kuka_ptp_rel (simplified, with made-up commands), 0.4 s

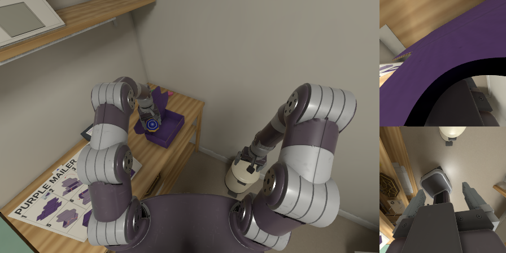R joints 20 11 36 120 0 13 -1, 311 -282 135, 0 0 -100, -33 -94 0, 94. L joints 2 39 18 75 -1 50 24, 533 210 180, -3 1 -100, 44 -90 -2, 73. Torso joints 774. Base. Head 0 52. Camera 18 -1 822, 61 0 -79, 0 -100 0

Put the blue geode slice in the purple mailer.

R: PTP_REL {A1 0.08, A2 -0.13, A3 0.04, A4 0.15, A5 0.08, A6 -0.11, A7 -0.17}
L: PTP_REL {A1 -1.35, A2 11.69, A3 -1.43, A4 -9.61, A5 -0.15, A6 -0.81, A7 7.55}
L: GRIP(63.6)
